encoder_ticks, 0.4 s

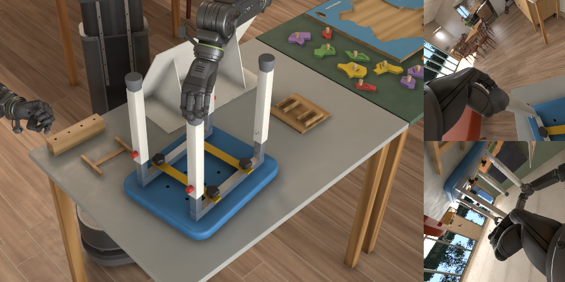R joints 26 68 -89 101 -124 -57 94, 413 -230 179, 99 14 -3, -12 96 27, 0, tips 18 37 67, 15 40 105, 5 37 63, -8 34 56, -18 33 50. L joints 83 32 -72 74 76 -64 5, 658 117 381, 2 0 -100, -81 58 -1, 32, tips 14 -18 104, 17 -62 105, 3 -63 105, -11 -54 102, -23 -57 92. Torso joints 790. Base. Camera 1681 -83 1203, -73 17 -66, 22 98 1
2345,2824,1032,3200,639,1396,3119,0,18,37,67,15,40,105,5,37,63,-8,34,56,-18,33,50,2988,2408,1230,2892,2911,1317,2105,32,14,-18,104,17,-62,105,3,-63,105,-11,-54,102,-23,-57,92,790,0,0,2048

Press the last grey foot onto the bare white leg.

2344,2824,1031,3201,639,1394,3117,0,17,37,68,15,40,105,5,36,63,-8,33,56,-18,33,50,2990,2411,1231,2899,2910,1314,2110,17,17,-54,88,17,-40,98,3,-50,101,-10,-51,101,-23,-58,92,790,0,0,2048
